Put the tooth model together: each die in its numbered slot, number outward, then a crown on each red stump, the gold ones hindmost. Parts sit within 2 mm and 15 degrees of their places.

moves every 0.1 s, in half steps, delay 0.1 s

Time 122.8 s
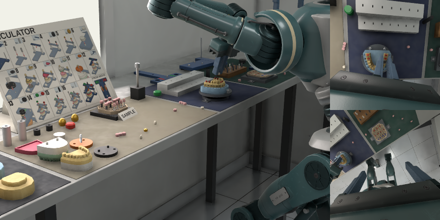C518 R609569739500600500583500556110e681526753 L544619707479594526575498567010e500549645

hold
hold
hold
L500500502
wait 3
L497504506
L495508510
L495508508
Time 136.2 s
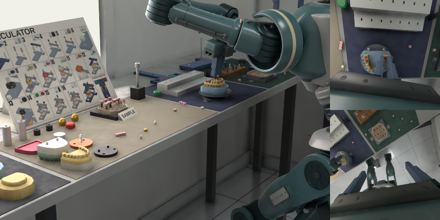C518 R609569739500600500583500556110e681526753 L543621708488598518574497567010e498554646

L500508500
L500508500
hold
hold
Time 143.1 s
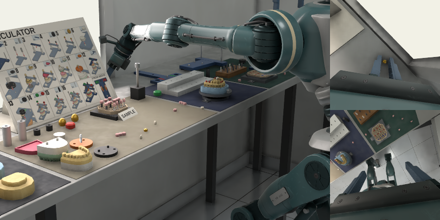C518 R609569739500600500583500556110e681527753 L441637744445584503505500600020e510578679

hold
hold
hold
hold
L500480500
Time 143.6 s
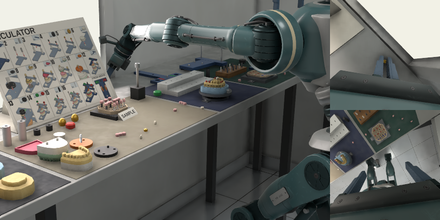C518 R609569739500600500583500556110e681527753 L442637744446584503505500600010e510578679

L502458500
L513440495500504500500
L527436488500508500500
L546448478500518500500
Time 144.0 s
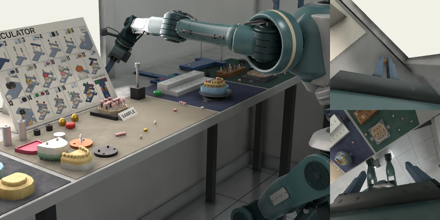C518 R609569739500600500583500556110e681527753 L443629743446584504507500600010e508573676

L561470472500526500500e462446414
L574482465500532500500e466456408
L590484460500536498500
L598484457500538498500
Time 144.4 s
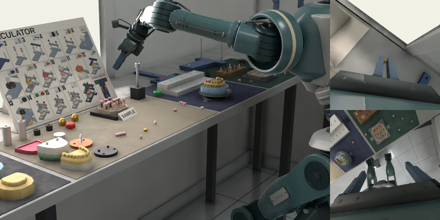C518 R609569739500600500583500556110e681527753 L457622737447584515526499596010e500562659

L603484455498540498500
L600484457498540500500
L602484457500540500500
L603484455500538498500e497494429
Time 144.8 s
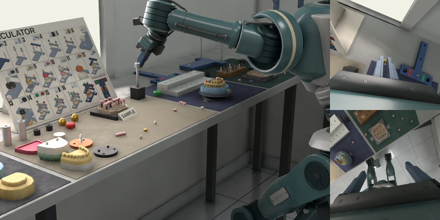C518 R609569739500600500583500556110e681527753 L478618728454584529552500585010e496559640

L601484455500540498500
L603484455498540500500
L603484455498540500500
L598484457498538498500
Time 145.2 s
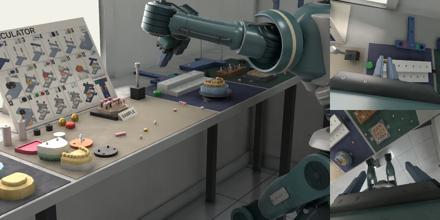C518 R609569739500600500583500556110e681526753 L500614718464584541574499567010e496559626

L590486462500534498500e506502462
L573490469500528498500e507496472
L554492477500520500500e504500482
L531496487498512500500
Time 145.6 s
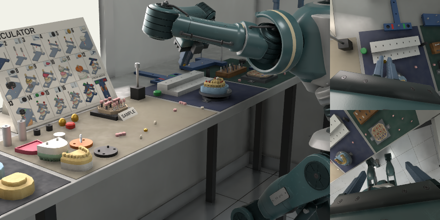C518 R609569739500600500583500556110e681527753 L517611711474584548587499549010e497560618

L513500495
hold
L500500500
hold
B500499501
B500495505
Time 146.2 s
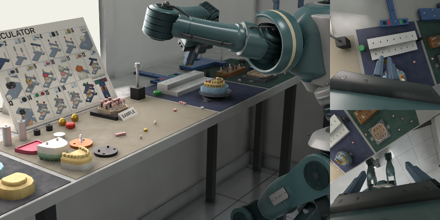C518 R609569739500600500583500556110e681527753 L520611710476584548589499546010e497560617

B501489510
B501483515
B501479519
B501474523
